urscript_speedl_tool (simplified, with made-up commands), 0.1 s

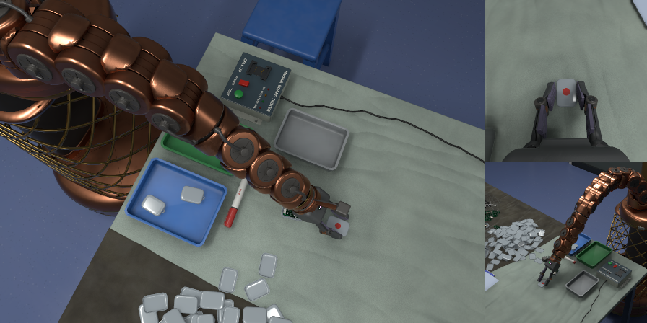R 218 888 136, 67 68 -30, -40 0 -92, 37. Camera 910, -1 95 31, 100 1 0

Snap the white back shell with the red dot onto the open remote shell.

speedl(in_tool([0.000, 0.000, 0.000, 0.00, 0.00, 0.00]), a=5)
rq_move(177)
